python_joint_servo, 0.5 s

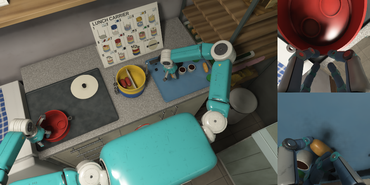R joints 100 59 -114 103 92 -71 57, 463 -327 24, 2 -29 -96, 100 3 1, 67, tips 0 -38 123, -17 0 79, 0 43 123, 11 0 102. L joints 113 108 -124 119 -80 70 -64, 333 479 83, 1 -2 -100, 2 -100 2, 27, tips 0 20 123, 20 0 123, 0 -21 123, -21 0 123. Torso joints 467. Base. Camera -93 126 1156, 40 -17 -90, -38 -93 0
right.servo_j([1.750, 1.036, -1.989, 1.791, 1.613, -1.233, 1.003])
right.gripper.move(0.067)
right.move_thumb(0.000, -0.038, 0.123)
right.move_index(-0.017, 0.000, 0.079)
right.move_middle(0.000, 0.043, 0.123)
right.move_ring(0.011, 0.000, 0.102)
left.servo_j([1.964, 1.878, -2.170, 2.075, -1.389, 1.220, -1.111])
left.gripper.move(0.027)
left.move_thumb(0.000, 0.020, 0.123)
left.move_index(0.020, 0.000, 0.123)
left.move_middle(0.000, -0.021, 0.123)
left.move_ring(-0.021, 0.000, 0.123)
torso.move(0.467)
base.move(0.000, 0.000, 0.000)

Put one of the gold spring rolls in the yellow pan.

right.servo_j([1.924, 1.110, -1.935, 1.804, 1.760, -1.395, 0.916])
right.gripper.move(0.052)
right.move_thumb(0.000, -0.034, 0.122)
right.move_index(-0.018, 0.000, 0.079)
right.move_middle(0.000, 0.039, 0.123)
right.move_ring(0.014, 0.000, 0.099)
left.servo_j([1.963, 1.877, -2.170, 2.075, -1.389, 1.219, -1.110])
left.move_index(0.021, 0.000, 0.123)
left.move_middle(0.000, -0.020, 0.123)
